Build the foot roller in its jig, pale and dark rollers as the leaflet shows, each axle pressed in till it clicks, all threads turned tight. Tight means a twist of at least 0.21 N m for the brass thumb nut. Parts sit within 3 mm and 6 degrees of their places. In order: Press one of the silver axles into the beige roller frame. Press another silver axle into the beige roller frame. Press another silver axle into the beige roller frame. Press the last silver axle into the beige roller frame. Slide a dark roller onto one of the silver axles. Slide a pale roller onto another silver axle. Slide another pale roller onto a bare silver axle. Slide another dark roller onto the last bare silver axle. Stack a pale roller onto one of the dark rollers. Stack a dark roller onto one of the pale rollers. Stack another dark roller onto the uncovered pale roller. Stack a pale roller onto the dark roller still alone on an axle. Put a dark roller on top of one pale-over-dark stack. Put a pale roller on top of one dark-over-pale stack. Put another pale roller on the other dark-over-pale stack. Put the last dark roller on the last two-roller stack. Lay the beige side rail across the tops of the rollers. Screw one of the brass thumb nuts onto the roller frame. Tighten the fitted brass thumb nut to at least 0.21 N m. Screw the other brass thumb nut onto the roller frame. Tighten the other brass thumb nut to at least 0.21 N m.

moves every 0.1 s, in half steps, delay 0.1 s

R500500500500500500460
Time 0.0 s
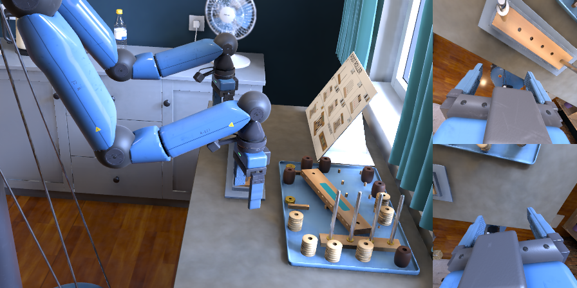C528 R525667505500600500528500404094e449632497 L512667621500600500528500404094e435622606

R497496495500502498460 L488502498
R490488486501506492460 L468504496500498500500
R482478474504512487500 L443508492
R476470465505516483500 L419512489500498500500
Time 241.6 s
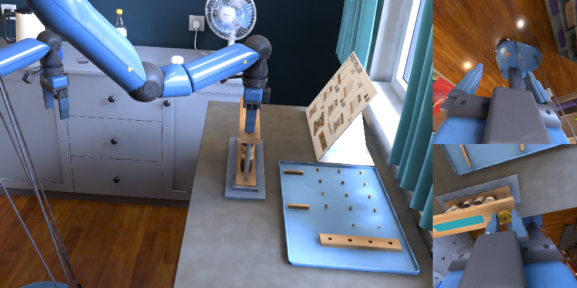C528 R531654571500600500478500402029e461607534 L379672623500600500566500425094e319622570

R498502499498604499500
R500502500499602502500
R500502500500602500500
R500502500500604500500
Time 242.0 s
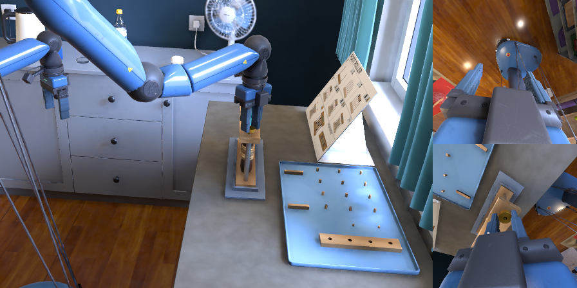C528 R531654571500600500415500447029e461607534 L379672623500600500566500425094e319622570

R500502500499604502500
R500502500500604500500
R500502500500604500500
R500502500500604500500
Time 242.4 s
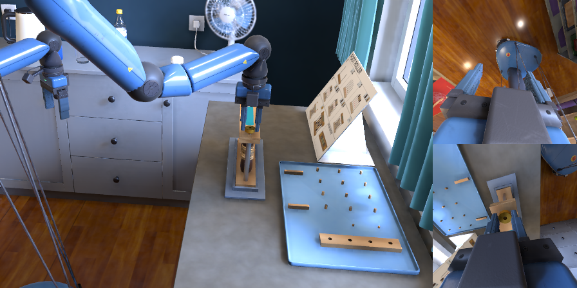C528 R531655571500600500403500523029e461607534 L379672623500600500566500425094e319622570

R500502500500596500510
R500502500500558500508
R500502500500512500500
R500502500500456500500
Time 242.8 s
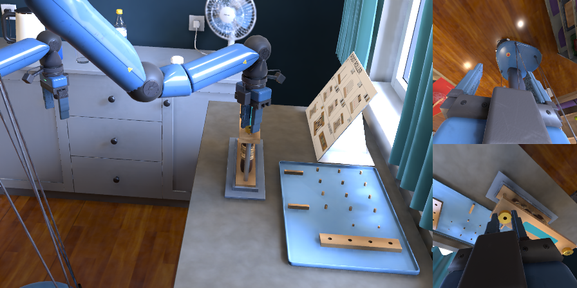C528 R531655571500600500436500577031e461607534 L379672623500600500566500425094e319622570

R500498500500412500500
R500498500500394500500
R500498500500390500500
R500500500500390500500
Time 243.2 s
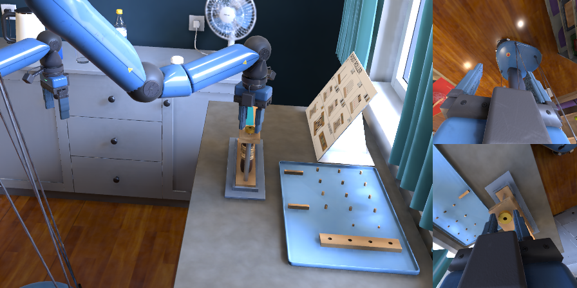C528 R531655571500600500406500533037e461607534 L379672623500600500566500425094e319622570

R500500500500390500500
R500500500500392500500
R500500500500390500500
R500502500500390500500
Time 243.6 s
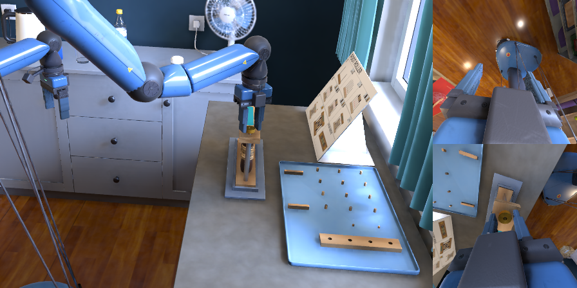C528 R531655571500600500412500452037e461607534 L379672623500600500566500425094e319622570

R500502500499392502500
R498502499499392502500
R500502500502390501500
R500502500502390501500
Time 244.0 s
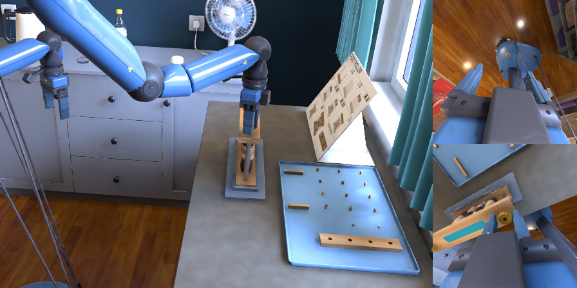C528 R531655571500600499476499403037e461607534 L379672623500600500566500425094e319622570

R500502500500392500500
R500502500500390500500
R498502499500390500500
R500500500500392500500
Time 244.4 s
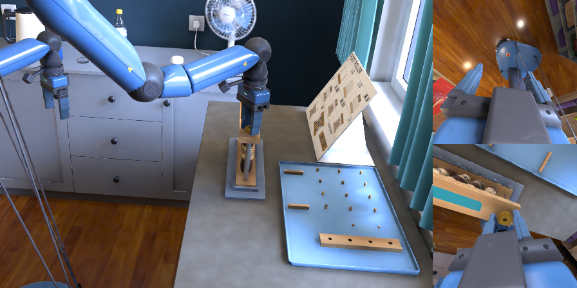C528 R531656571499600500557500418037e461607534 L379672623500600500566500425094e319622570

R500500500500392500500
R500500500500390500500
R498500499500390500500
R498500499500390500500
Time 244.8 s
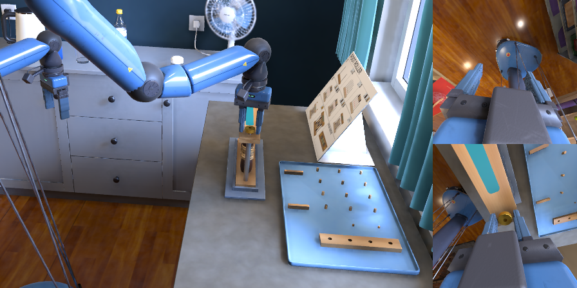C528 R531656571500600500599500487037e461607534 L379672623500600500566500425094e319622570

R500500500500390500500
R500500500500392500500
R500498500500392500500
R500498500502390501500
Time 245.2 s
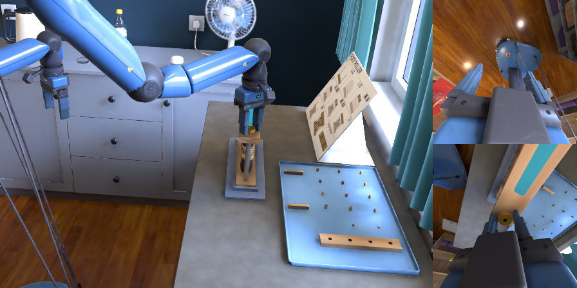C528 R531656571500600500577500564037e461607534 L379672623500600500566500425094e319622570

R500500500502398501484
R500500500500436500500
hold
hold
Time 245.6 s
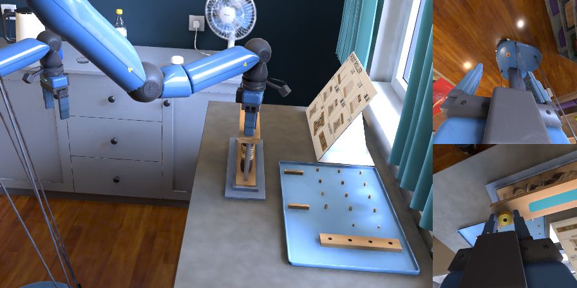C528 R531656571499600500518500598034e461607534 L379672623500600500566500425094e319622570

hold
hold
hold
R498500499500546500500
R498500499500592500500
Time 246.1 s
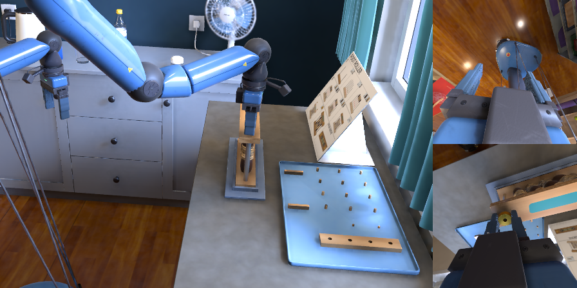C528 R531656571500600500522500598029e461607534 L379672623500600500566500425094e319622570

R498500499500608500500
R500500500500610500500
R500500500500610500500
R500500500498610499500
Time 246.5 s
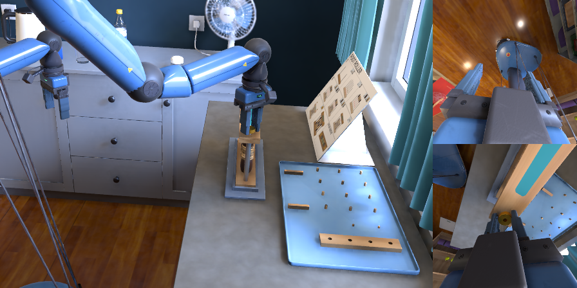C528 R531656571500600500586500551029e461607534 L379672623500600500566500425094e319622570

R500500500498610499500
R500500500500610500500
R500500500500610500500
R498500499500608500500
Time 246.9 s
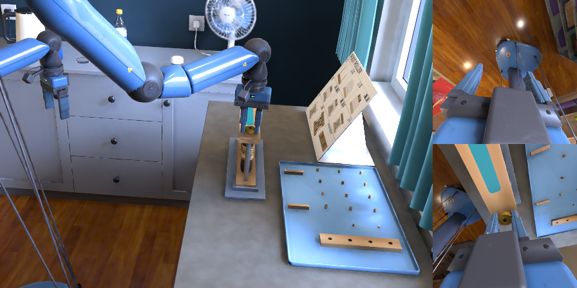C528 R531656571500600500595500470029e461607534 L379672623500600500566500425094e319622570

R500500500500610500500
R500500500500610500500
R500500500500610500500
R500500500500610500500
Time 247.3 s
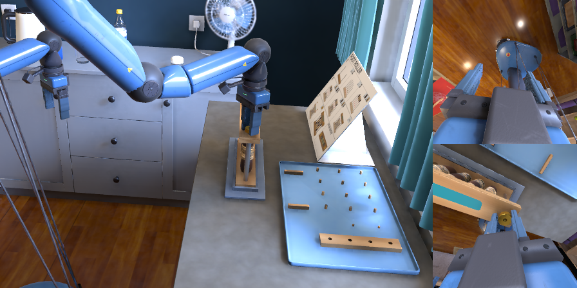C528 R531656571500600500542500409029e461607534 L379672623500600500566500425094e319622570

R500500500500610500500
R500500500500608500500
R498500499500608500500
R498500499500610500500
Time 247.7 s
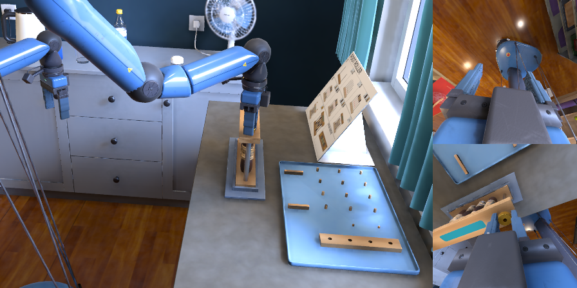C528 R531657571500600500461500408029e461607534 L379672623500600500566500425094e319622570

R500500500499610502500
R500500500499610502500
R498500499498610499500
R498500499498610499500
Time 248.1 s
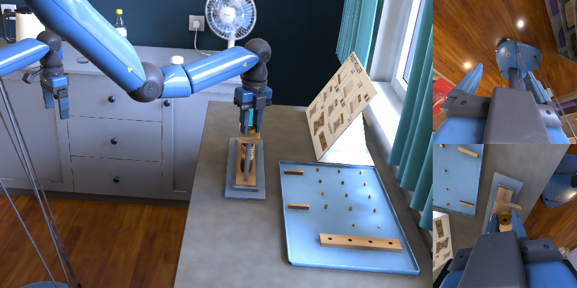C528 R531657571500600500405500468029e461607534 L379672623500600500566500425094e319622570

R500500500500608500500
R500500500500610500500
R498500499500610500500
R498500499500602500510
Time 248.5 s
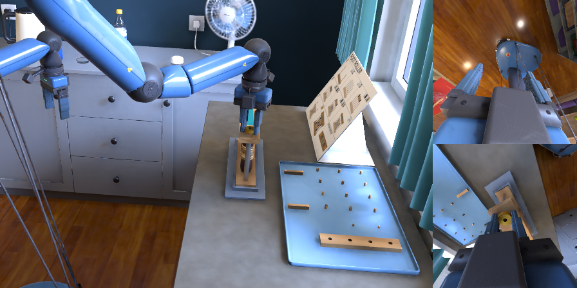C528 R531657571500600500413500549029e461607534 L379672623500600500566500425094e319622570

R500500500500564500508
R498500499500514500500
R498500499500456500500
R500500500500412500500
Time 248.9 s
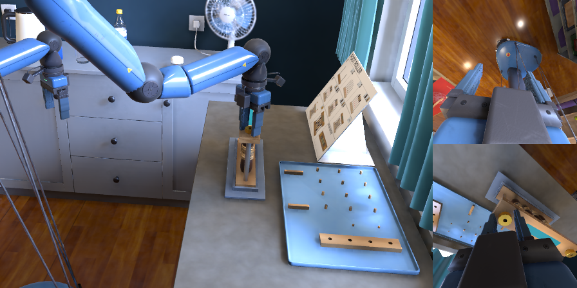C528 R531657571500600500432500573039e461608534 L379672623500600500566500425094e319622570

R502498501500394500500
R500498500500392500500
R500500500500390500500
R500500500500390500500
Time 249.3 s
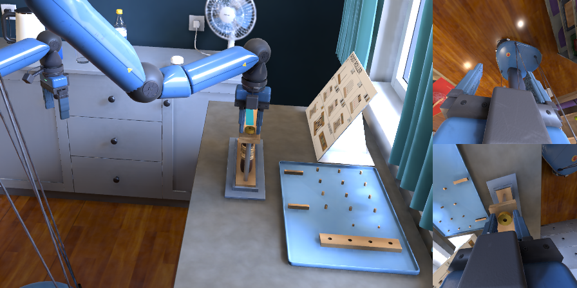C528 R531657571500600500400500503037e461607534 L379672623500600500566500425094e319622570

R500498500500392500500
R500498500500392500500
R500500500500392500500
R500500500500392500500
